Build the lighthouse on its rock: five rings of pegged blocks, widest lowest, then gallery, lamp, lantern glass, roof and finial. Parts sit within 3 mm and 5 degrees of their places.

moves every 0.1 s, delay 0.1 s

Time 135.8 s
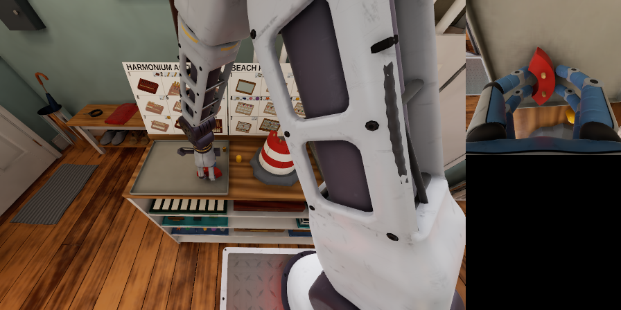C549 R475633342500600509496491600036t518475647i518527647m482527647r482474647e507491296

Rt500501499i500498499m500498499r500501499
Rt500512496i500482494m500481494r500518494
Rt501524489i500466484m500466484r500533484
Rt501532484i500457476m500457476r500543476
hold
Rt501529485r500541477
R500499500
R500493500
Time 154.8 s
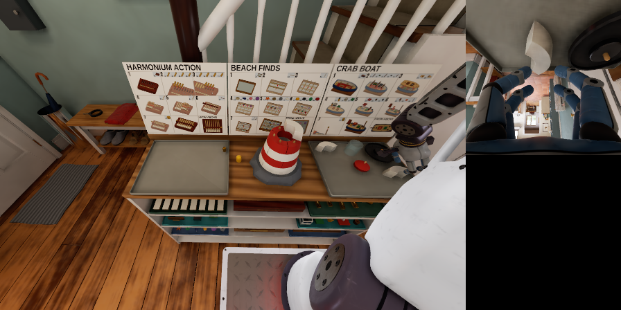C549 R670624343560580499502500600036t518474646i518526646m482526647r482474646e595498301

R500514500t500505500i500496500m500495500r500504500
R500510500m500495500
R500505500t500505500i500496500m500495500r500504500
Rt500505500i500496500m500495500r500504500
R500500500t500502500i500496500m500495500r500504500
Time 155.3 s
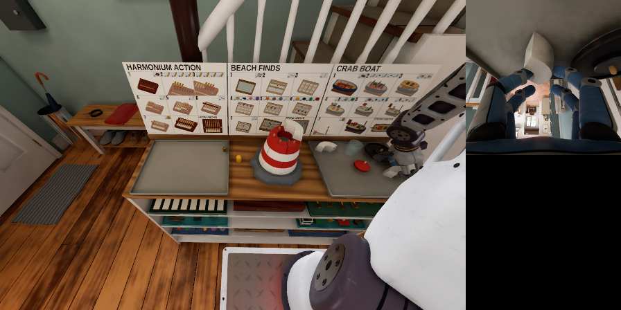C549 R670630343559581498502501600028t518479646i518523646m482521647r482478646e597501304

Rt500499500i500501500m500495500r500504500
Rm500495500r500504500
Rm500495500r500504500
Rm500495500r500504500
Rm500495500r500504500
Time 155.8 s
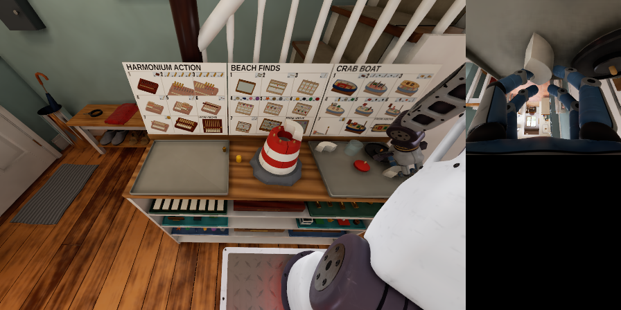C549 R670630343559581498502500600028t518479647i518523646m482513647r482484646e597501304

Rm500494500r500504500
Rm500494500r500504500
Rm500495500r500504500
Rr500504500
Rr500504500
